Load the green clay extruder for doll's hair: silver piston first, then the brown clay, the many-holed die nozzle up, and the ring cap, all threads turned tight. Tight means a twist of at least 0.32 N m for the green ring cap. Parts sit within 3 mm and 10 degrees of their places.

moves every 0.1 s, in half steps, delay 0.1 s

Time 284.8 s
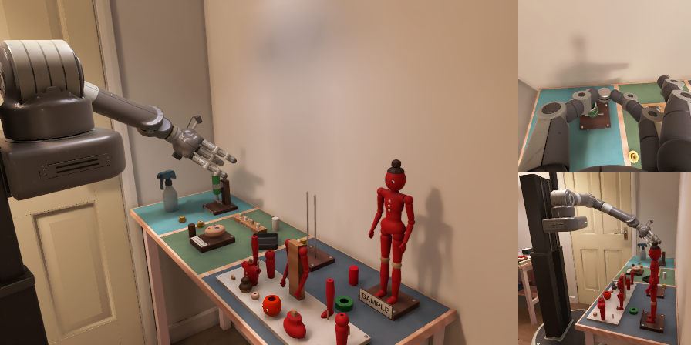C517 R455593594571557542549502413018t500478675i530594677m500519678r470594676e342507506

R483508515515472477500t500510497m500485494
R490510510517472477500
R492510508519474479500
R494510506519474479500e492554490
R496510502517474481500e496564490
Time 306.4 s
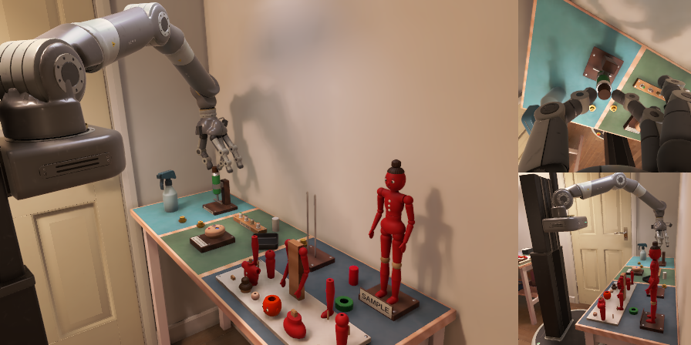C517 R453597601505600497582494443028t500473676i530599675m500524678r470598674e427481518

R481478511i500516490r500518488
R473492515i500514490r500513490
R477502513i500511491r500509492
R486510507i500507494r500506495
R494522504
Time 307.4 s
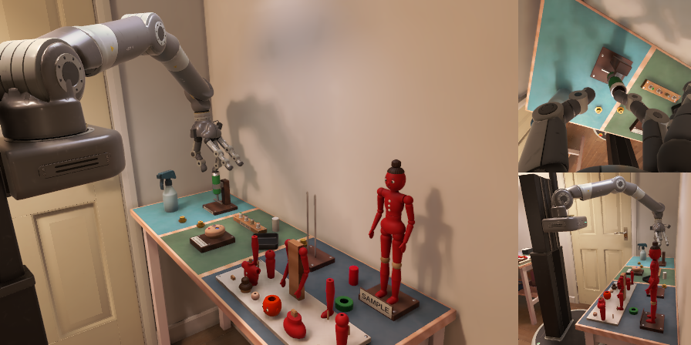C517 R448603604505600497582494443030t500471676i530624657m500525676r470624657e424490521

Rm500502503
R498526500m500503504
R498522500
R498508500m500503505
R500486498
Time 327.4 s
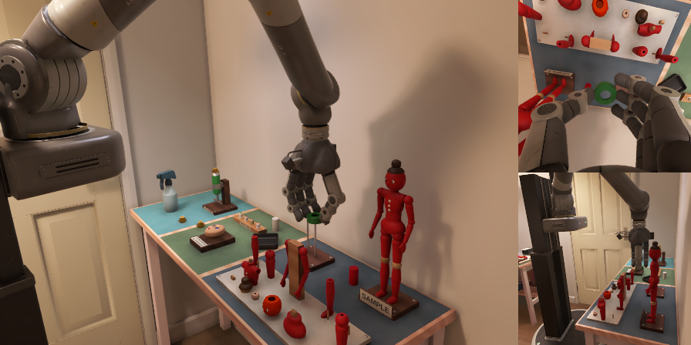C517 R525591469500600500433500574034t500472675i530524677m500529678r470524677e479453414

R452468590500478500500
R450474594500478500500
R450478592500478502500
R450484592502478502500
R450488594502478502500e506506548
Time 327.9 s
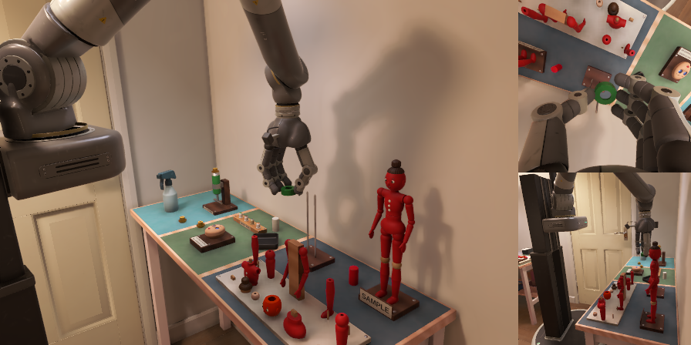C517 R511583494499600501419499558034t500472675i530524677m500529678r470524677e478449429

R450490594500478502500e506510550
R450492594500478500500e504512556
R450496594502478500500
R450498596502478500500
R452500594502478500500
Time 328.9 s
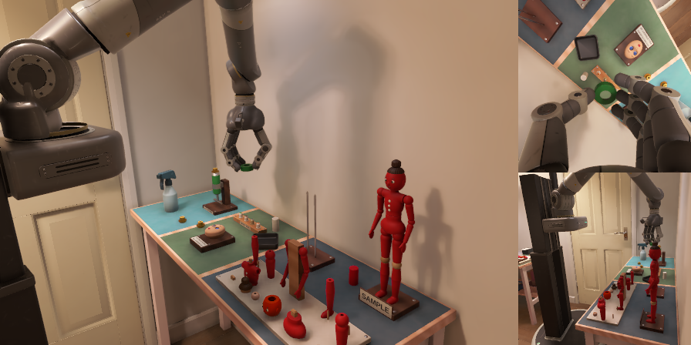C517 R483582546498600501402498519034t500472675i530524677m500529678r470524677e477461465

R450510594502478500500
R448512594500478500500
R450514594500478500500
R450514594502478500500
R450514592502478500500i500499500m500491498r500499500e467552573
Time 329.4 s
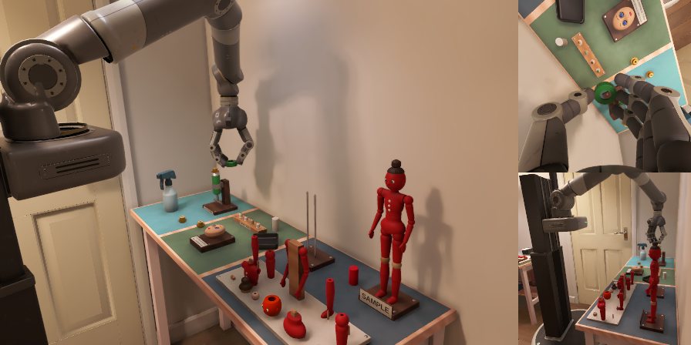C517 R469586572497600500400497498034t500472675i530524677m500529678r470524677e470472487

R450514592502478500500e461556572
R450516592502478500500e451556574
R452516586502480500500e447558572
R463514566502484500500
R478510545502488500500
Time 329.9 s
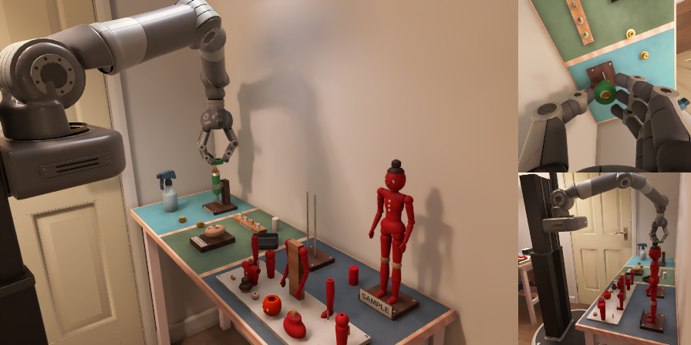C517 R455590596496600499403496478034t500472675i530523677m500529679r470523677e457488505

R491504522
R498500506502498498500
hold
hold
R500500500
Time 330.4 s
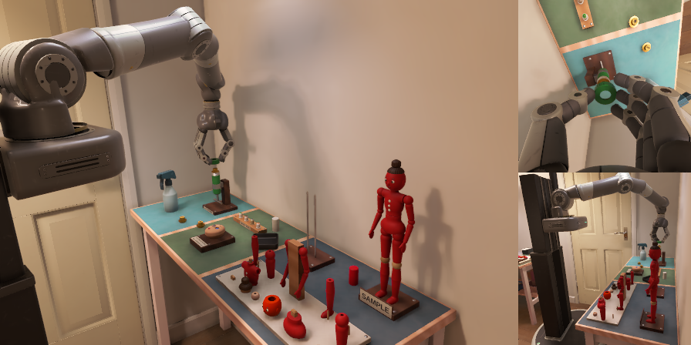C517 R454591601497600500404497474034t500472675i530523677m500529679r470523677e454489507

R500502500
R500514502
R502526502
R502532502
R502530502
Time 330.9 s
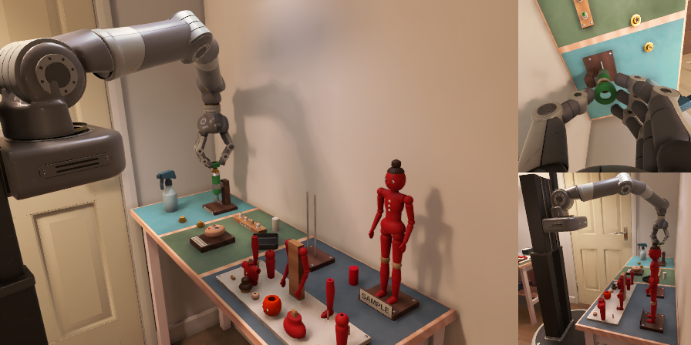C517 R454596601497600500404497474034t500472675i530523677m500529679r470523677e454493508

R500522500
R498514500
R500510500
R500510500
R500506500
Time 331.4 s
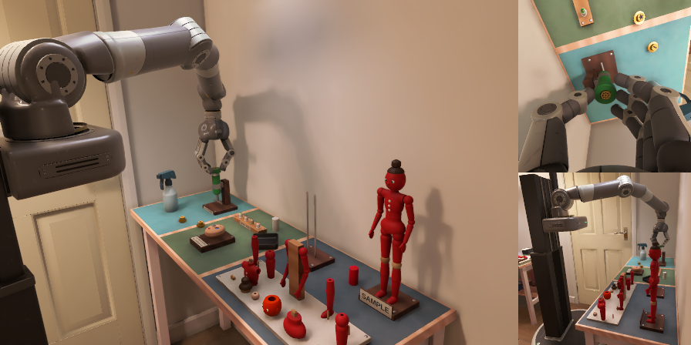C517 R454600601497600500404497474034t500472675i530523677m500529679r470523677e453496509

hold
R500502500
hold
Rt500507498i500499500m500489497r500499500
R500502500500500496500t500510497i500497499m500487496r500497499
R498502500500506494500t500511497
R498502500500544496500e480476507
R498502498500580498500e463464514
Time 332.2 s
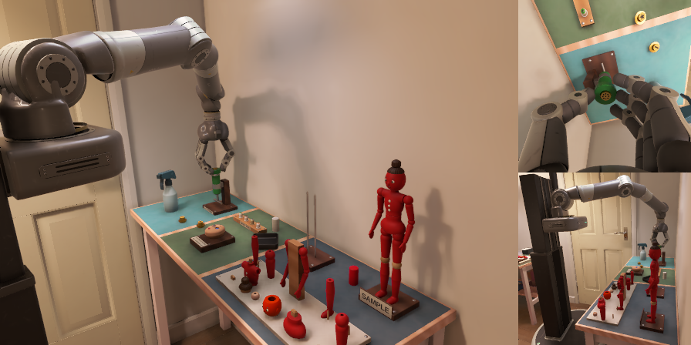C517 R454601601499600500402499480033t500472675i530521676m500528678r470521676e451493510

R498500500500576498500r500499500e463470514
R498500500500552500500i500499500m500487497e471480513
R498500500500538500500
R498502500500536500500e478488507
R498502500500536500500
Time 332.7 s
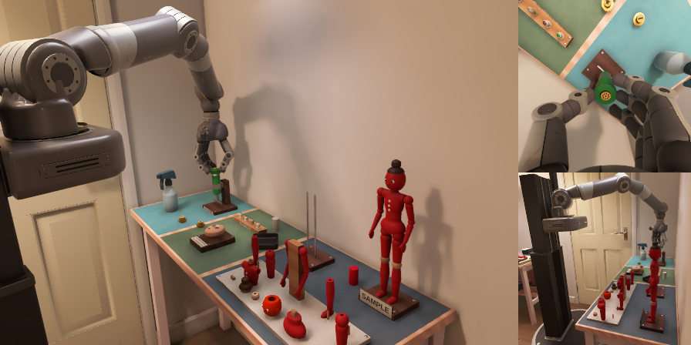C517 R454601601500600500407500536033t500472675i530520676m500528678r470520676e444487513

R498500500500540500500e476488509
R498502500500562500500e455484516
R496502500500588500500e449484518
R496500500500600500500
R498500500500604500500
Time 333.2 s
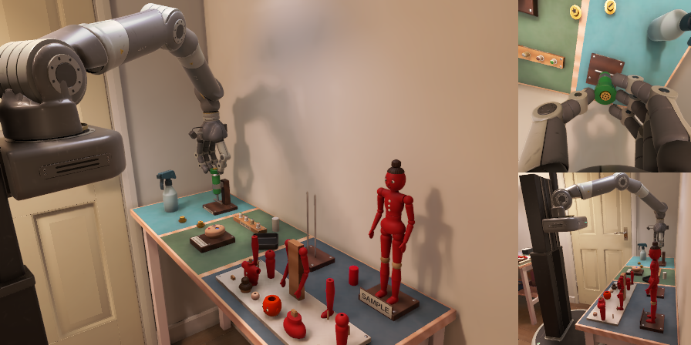C517 R454601601500600500444500583033t500472676i530520676m500528678r470520676e435484516

R498500500500604500500
R498502500500604500500
R498500502500604500500
R498500502500604500500
R500500502500606500500
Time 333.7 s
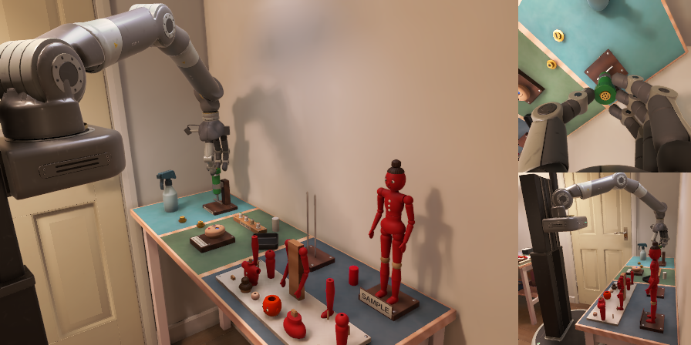C517 R453601600500600500539500592033t500472676i530520676m500528678r470520676e428483518

R500500502502608500500
R500500502502608500500
R500500500500608500500
R500500502500610500500
R502500500500610500500
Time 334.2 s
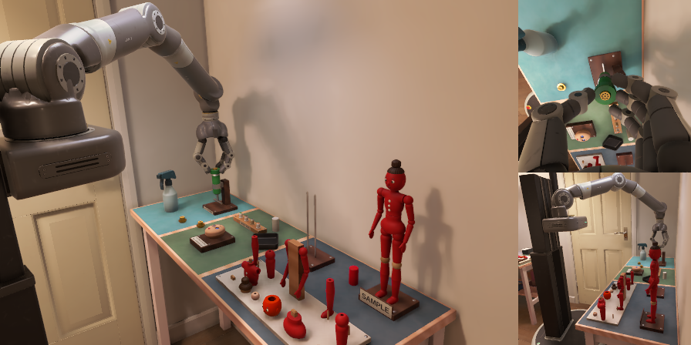C517 R453601601500600500599500513033t500472676i530520676m500528678r470520676e421484520

R502500500500610500500
R502500500500610500500
R502500500502608500500
R502500498502608500500
R502500498500610500500
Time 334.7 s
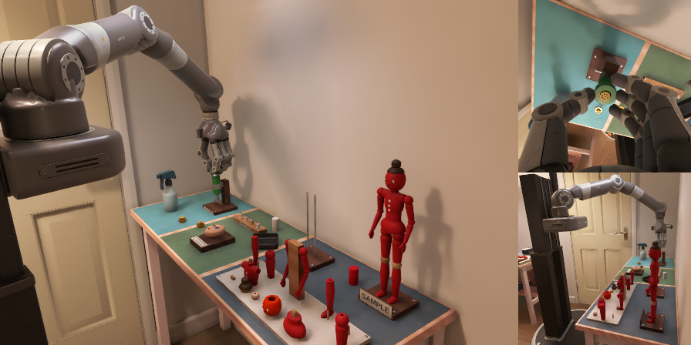C517 R453601601500600501561500421033t500472676i530520676m500529678r470520676e414486522

R502500498500610500500
R500500498500610500500
R500500498500610502500
R500500498500584500500
R500500498500538500500
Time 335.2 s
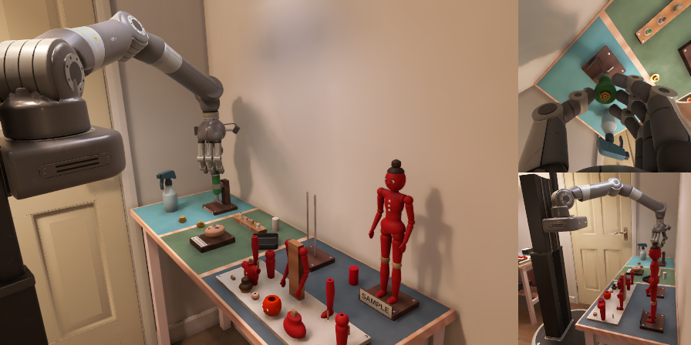C517 R453601601500600500464500407033t500472676i530520676m500528678r470520676e408490523

R500500496500510500500
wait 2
Rt500506498m500493498
R500498498t500501500m500499500
Rt500499500i500502500m500502500r500502500
R500498498500490500500t500497500i500503500m500503500r500503500
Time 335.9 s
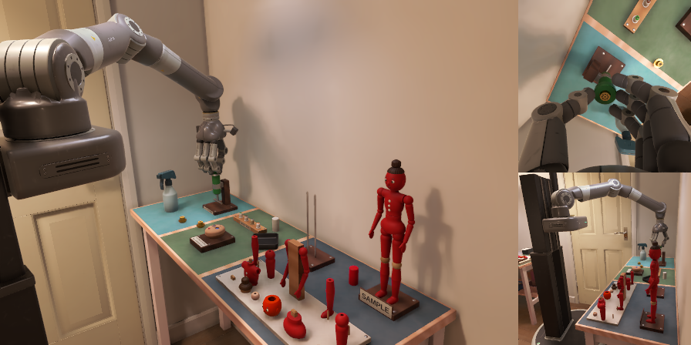C517 R453601601500600500454500411035t500471676i530520676m500529679r470520676e408490523

R500500498500452500500t500496500i500505500m500504500r500505500
R500500498500412500500t500493500i500510501m500506500r500510501
R500500500500394500500t500493500i500510502m500504500r500510502
R500502500500390500500t500496500i500509502r500509502
R500500500500390500500
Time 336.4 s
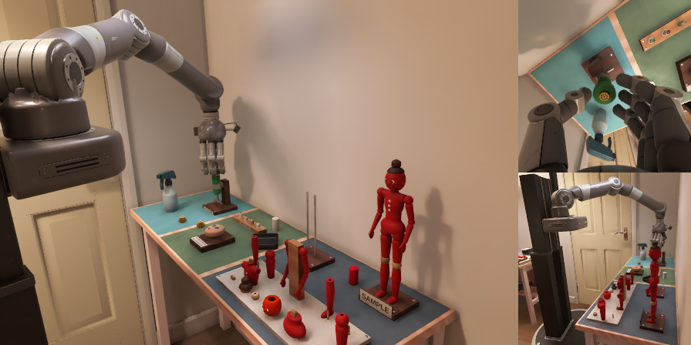C517 R453601601500600500519500402048t500464676i530530677m500535679r470530677e413487522

R500500500500390500500i500503500r500503500
R500500500500390500500i500502500r500502500
R500502498500392500500
R500500500500392500500
R500500500500392500500
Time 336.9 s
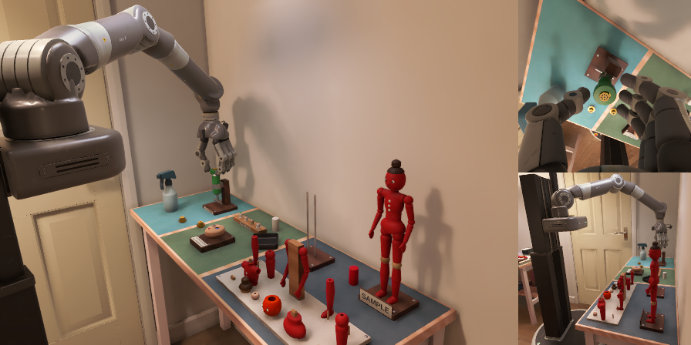C517 R453601601500600500595500468049t500463676i530534678m500535679r470534678e420484521

R500500500500390500500
R500502498500390500500
R500502498500392500500
R500500500500392500500
R500500500498394500500
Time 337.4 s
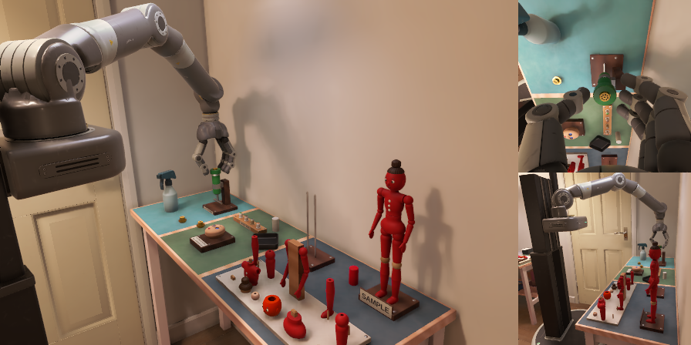C517 R453602601500600501575499566049t500463676i530534678m500535679r470534678e427483518

R500500500498394500500
R500502500500396500500
R500502498500396500500
R500500498500396500500
R500500500500396500500
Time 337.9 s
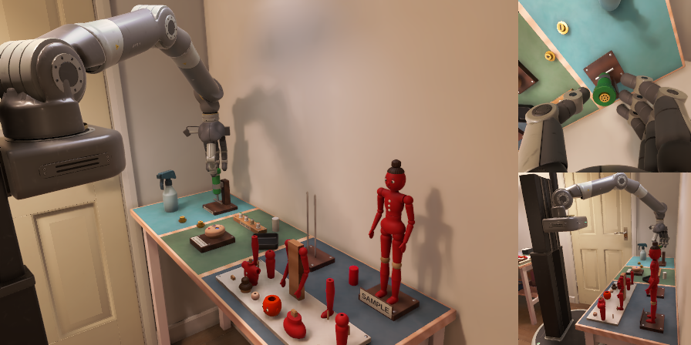C517 R453602601500600500484500599049t500463676i530534678m500535679r470534678e433484517

R502502500500396500500
R500502500500396500500
R500500500500398500500
R500500500500398500500
R500500500500398500500
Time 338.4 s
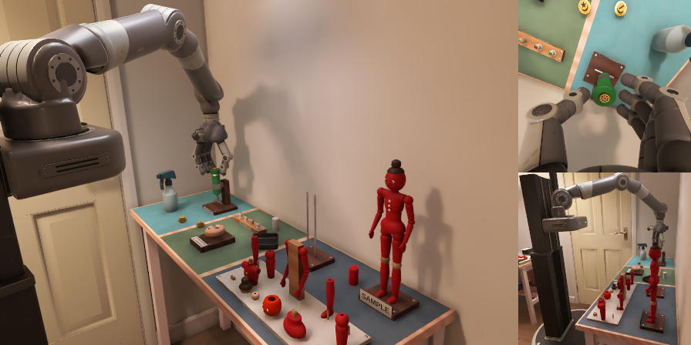C517 R453602601500600501409500541049t500463676i530534678m500535679r470534678e439485515

R500502500500398500500
R500502500500416500500
R500500498500456500500
hold
hold
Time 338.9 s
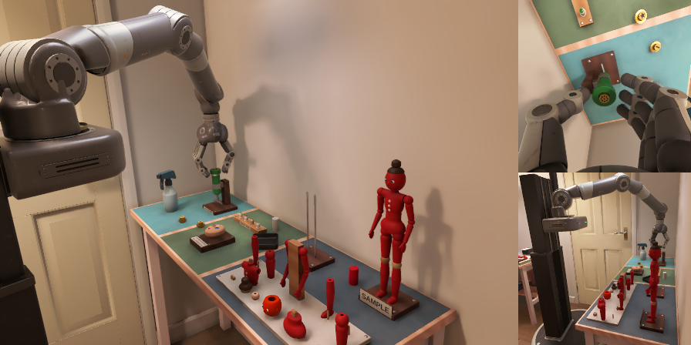C517 R453602601500600500404500473049t500463676i530534678m500535679r470534678e442486514

R500500500
Rt500507499i500494500m500492499r500494500
Rt500513499i500489500m500487499r500488500
Rt500512500i500489500m500487500
Ri500488500m500489500r500488500
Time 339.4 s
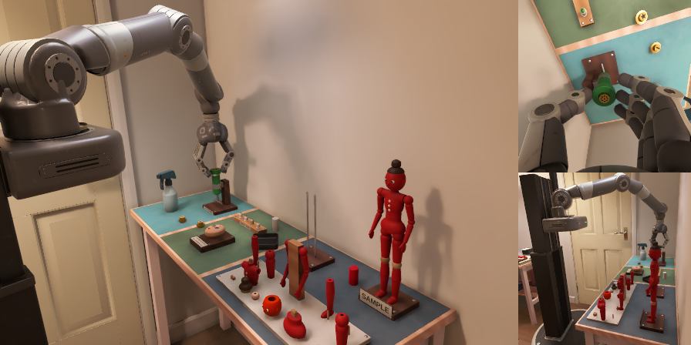C517 R453602601500600500403500474035t500470676i530526678m500528679r470525678e442487514

R500500500500516500500t500503499i500501500m500498499r500502500
R498502498500556500500t500507497i500502499m500495497r500502499e469490513
R500502500500590500500t500513494i500501498m500493496r500500498
R498500500500602500500t500512495
R498500500500604500500t500514496i500495499m500490498r500495499
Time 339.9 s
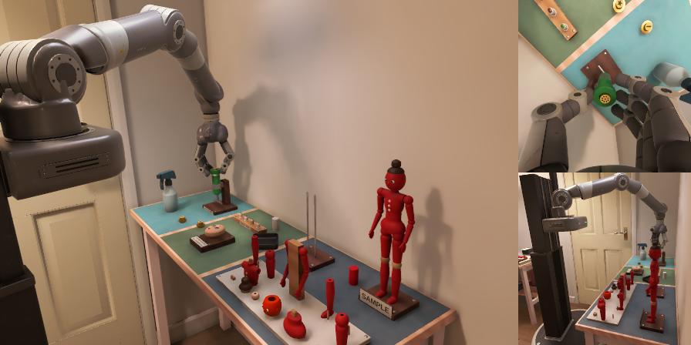C517 R454602600500600500405500532034t500472675i530523676m500529678r470522676e436485516

R498498502500604500500t500512497m500488498
R498498502500604500500
R498498502500604500500
R498500502500604500500
R498500502500604500500m500488497
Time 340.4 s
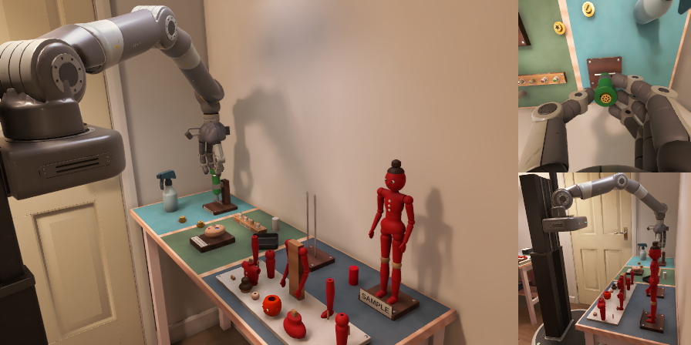C517 R453602600500600500475500597033t500472676i530519676m500529678r470519676e430484518

R500500502500604500500
R500500502500606500500
R500500502500608500500
R500500502500608500500
R500500502500608500500
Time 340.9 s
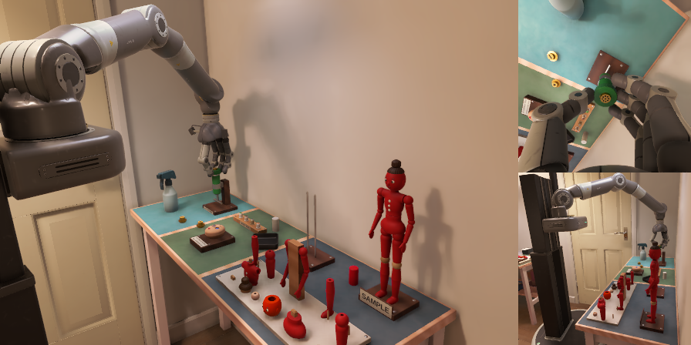C517 R453602601500600500570500572033t500472676i530519676m500529678r470519676e424484520

R502500500500610500500
R502500500500610500500
R502500500500610500500
R502500500500610500500
R502500500500608500500e470514509
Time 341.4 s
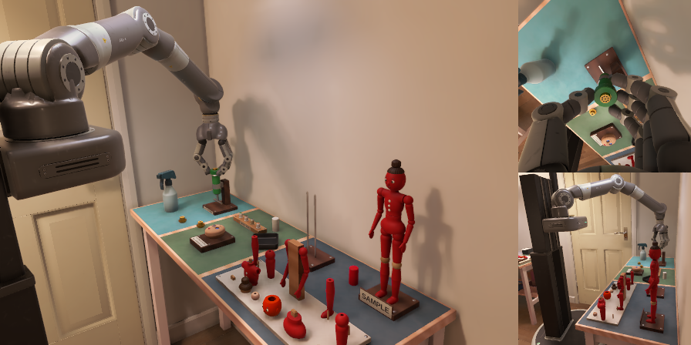C517 R453602601500600501597500475033t500472676i530519676m500529678r470519676e416486522

R502500498500608500500
R502500498500610500500
R502500498500610502500
R500500496500610502500
R500500496500610500500
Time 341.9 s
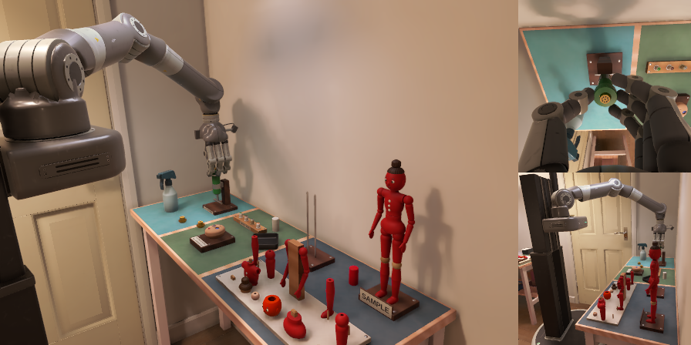C517 R453603601500600500527500404033t500472676i530519676m500529678r470519676e409490523

R500500496500610500500
R500500498500606500500
R498500498500570500500
R498500498500528500500
Rt500513496i500499500m500487497r500499500
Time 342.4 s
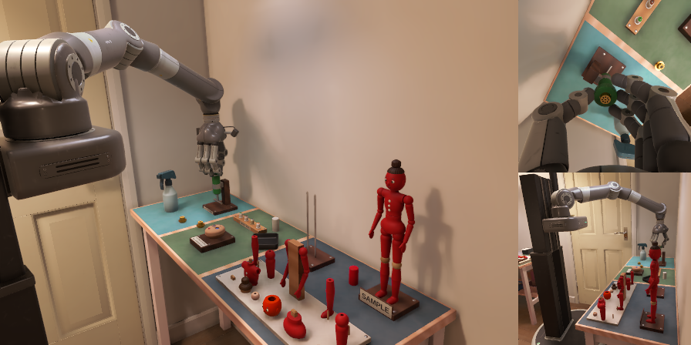C517 R454603601500600500455500411033t500472676i530519676m500529678r470519676e405494524

hold
Rt500511497m500489497
R498498498t500504499m500495499
Rt500499500i500501500m500501500r500501500
R498498498t500498500i500503500m500502500r500503500
R498498498500496500500t500497500i500505500m500503500r500505500
R498498498500462500500t500497499i500505500m500504499r500505500
R498500498500418500500t500493499i500511501m500506499r500511501
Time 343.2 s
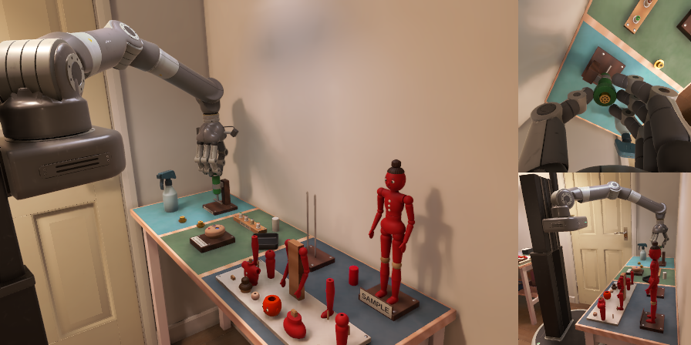C517 R453602601500600500459500409039t500469676i530521676m500531679r470521676e405493524

R502500500500394500500t500493500i500511502m500503500r500511502
R502500500500390500500t500495500i500509502r500509502
R500500500500390500500t500498500i500505501r500505501
R500500498500390500500r500503500
R500498500500392500500t500501500i500502500r500502500
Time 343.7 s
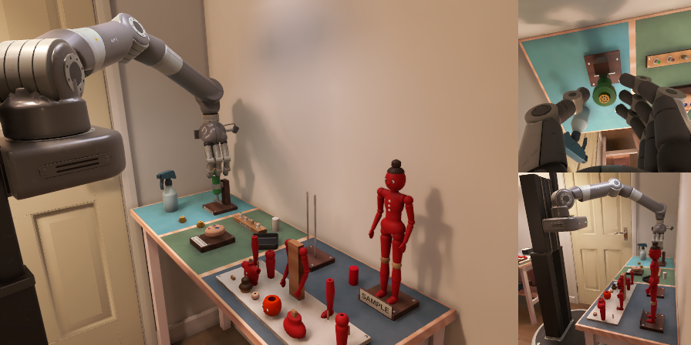C517 R453602601500600500555500416049t500462676i530533678m500535678r470533678e412488523

R500500500500392500500
R502500500500390500500
R500500498500392500500
R500500500500392500500
R500498500498390500500
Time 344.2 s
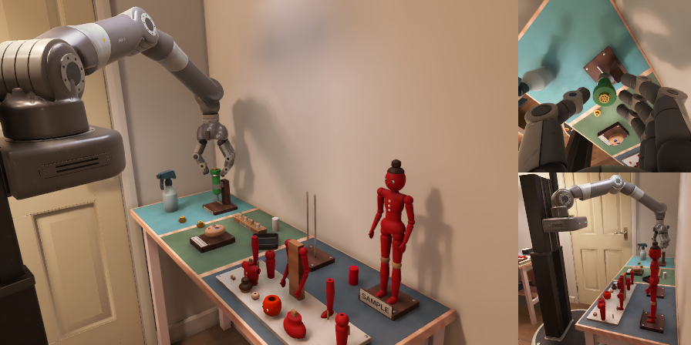C517 R453603601500600501600499505049t500463676i530535678m500535678r470534678e419485521

R500498500498390500500
R500500498500392502500
R500500498500392502500
R500500500500392500500
R500500500500392500500
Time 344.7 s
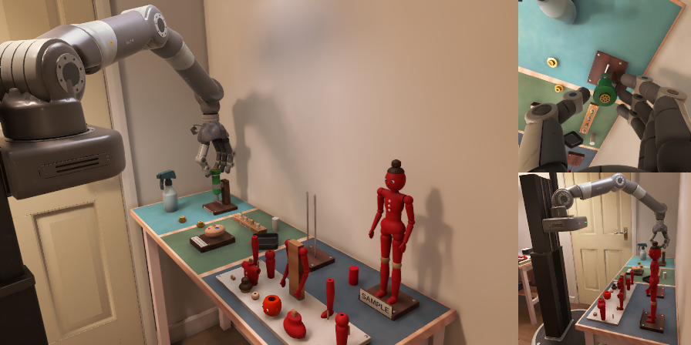C517 R453602601500600500546500589048t500463676i530535678m500535678r470534678e426484519

R500500500500390500500
R502500500500392500500
R502500500500394500500
R500500500500396500500
R500500498500396500500
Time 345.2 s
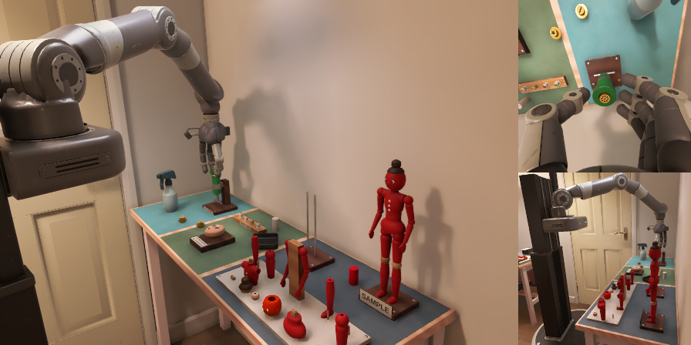C517 R453602601500600500447500585048t500463676i530535678m500535678r470534678e433485517

R500500498500396500500
R498500500500398500500
R500500500500398500500
R500500500500396500500
R502500500500416500500
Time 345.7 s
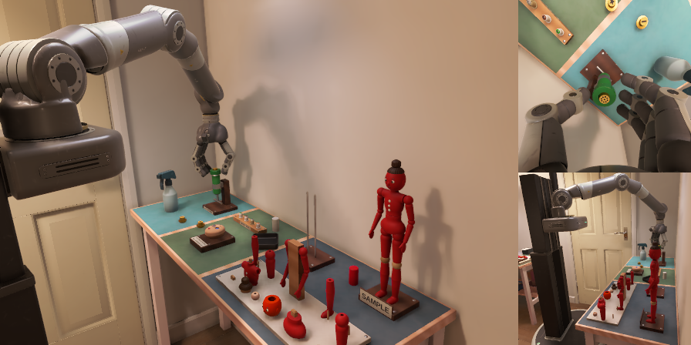C517 R453603601500600500400500502048t500463676i530535678m500535678r470534678e439486515

R500500500500458500500
hold
R500500500500500500500
hold
hold
Rt500507500i500493500m500492499r500493500
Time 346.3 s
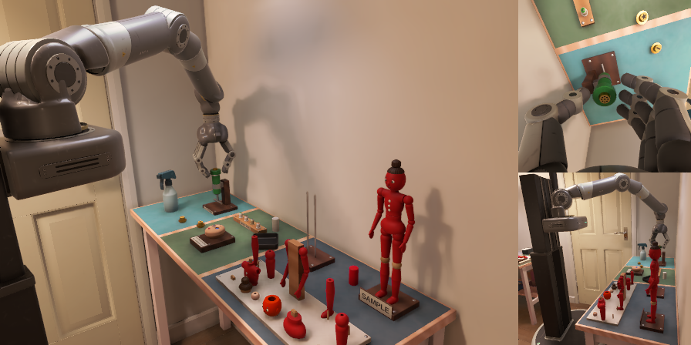C517 R453603601500600500404500474048t500463676i530535678m500535678r470534678e439486515

R500498498t500512500i500488500m500487499r500488500
Rt500512500i500488500m500487500r500488500
R500500500500508500500i500489500m500493500r500489500e488496503
R498502500500544500500t500503499i500501500m500498499r500501500e472494511
R498502500500582500500t500508496i500502499m500494497r500502499
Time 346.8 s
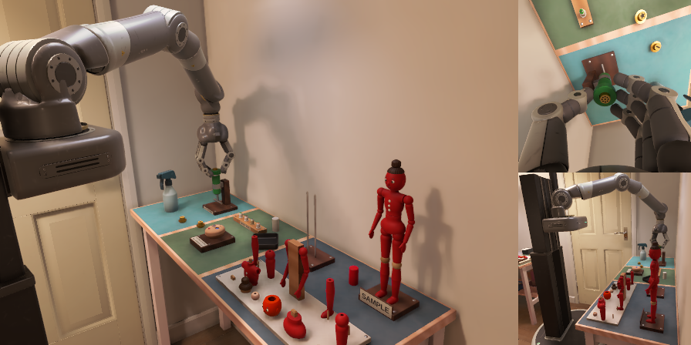C517 R454602601500600500401500488035t500470677i530521678m500529679r470521678e437485516

R498502500500600500500t500512495i500501498m500492497r500501498
R500502500500606500500
R498500500500606500500t500514496i500496499m500489498r500496499
R498500500500604500500t500513497
R498500500500604500500
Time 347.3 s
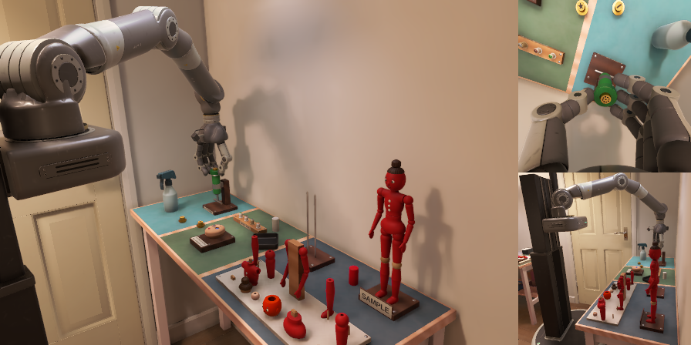C517 R454603600500600500435500576034t500472675i530521676m500529678r470521676e431484518

R498500502500604500500m500488497
R498500502500604500500t500512496
R498500502500606500500
R498500502500610500500
R500500502500610500500
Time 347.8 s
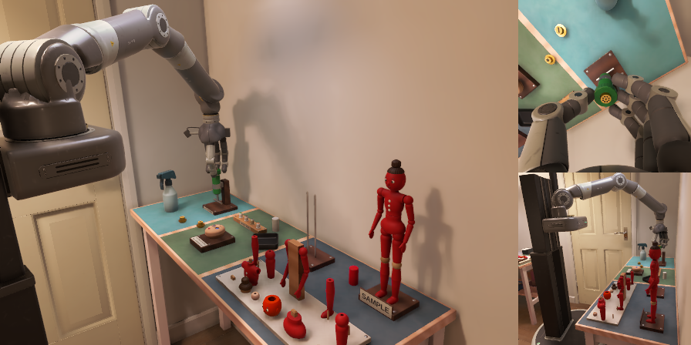C517 R453603600500600500531500595034t500472676i530520676m500530679r470520676e425484519

R500500502500608500500e468508511
R502500502500608500500
R502500502500610500500
R502500500500610500500
R502500500500608500500
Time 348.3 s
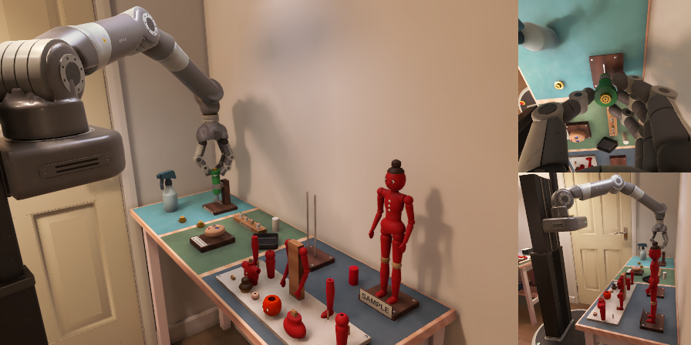C517 R453603601500600501598500521034t500472676i530520676m500530679r470520676e416486522

R502500500500608500500
R502500498500610500500
R502500498500610500500
R502500498500610502500
R502500496500610502500
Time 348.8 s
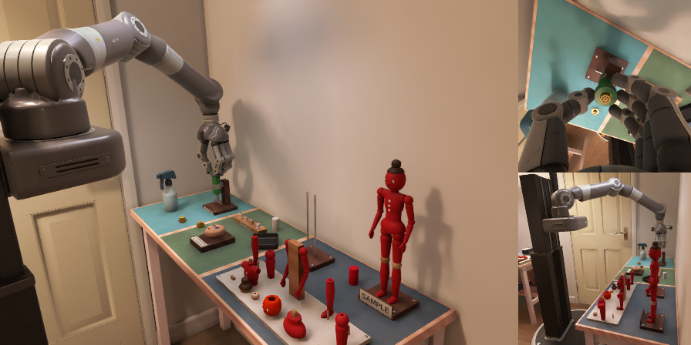C517 R453603601500600500567500426034t500472676i530520676m500530679r470519676e410490523

R502500496500610500500
R500500496500608500500
R500500496500608500500
R500500496500606500500
R500500496500582500500
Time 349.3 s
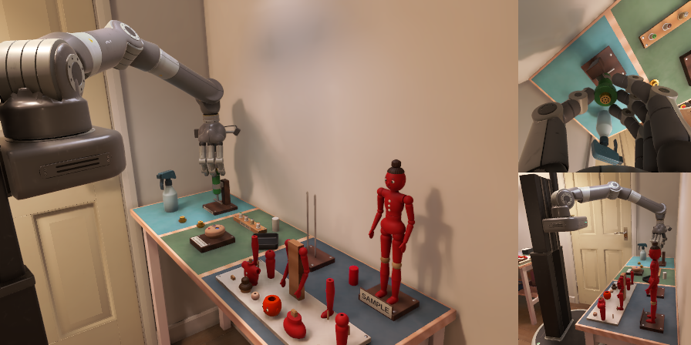C517 R454603601500600500471500404034t500472676i530520676m500529678r470519676e404495525

R498500496500538500500
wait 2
R498498496t500509497m500490497
Rt500503499m500497499
Rt500499500i500501500m500501500r500501500
R498498498500492500500t500498500i500502500m500503500r500502500
R498498498500454500500t500498500i500504500m500504500r500504500
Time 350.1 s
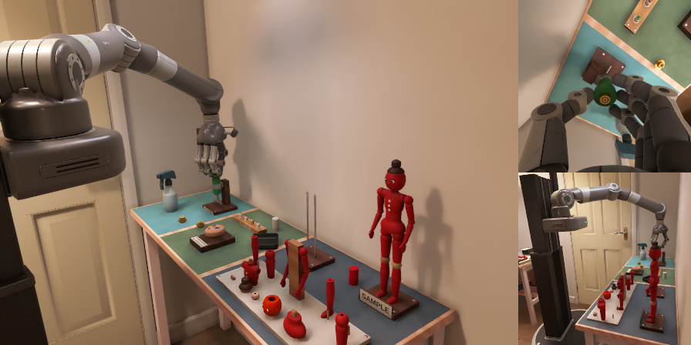C517 R453603601501600500455500411037t500470676i530520676m500530678r470520676e403495525

R500500498500414500500t500497500i500505500m500505500r500505500e512488499
R500500498500396500500t500493500i500511501m500505500r500511501
R500500498500392500500t500494500i500510502m500502500r500511502
R500498500500390500500t500496500i500508502
R502500500500390500500t500499500i500505501r500505501
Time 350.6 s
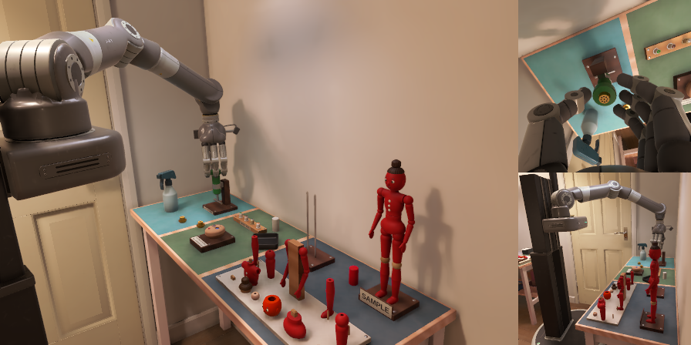C517 R453603601500600500537500407049t500463676i530531677m500536679r470531677e408490524

R500500500500390500500
R500500500500392500500
R500500498498392500500
R500500500498390500500
R500498500500392500500
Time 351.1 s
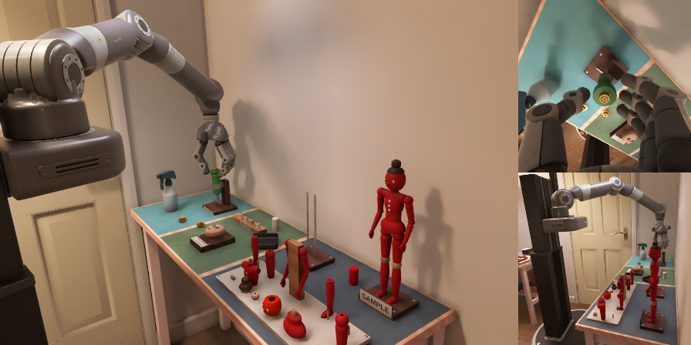C517 R453603600500600500599500486049t500463676i530535678m500535679r470534678e415487522

R500498500500392500500
R500500498500392500500
R502502500500390500500
R500500500500390502500
R500498500500392500500
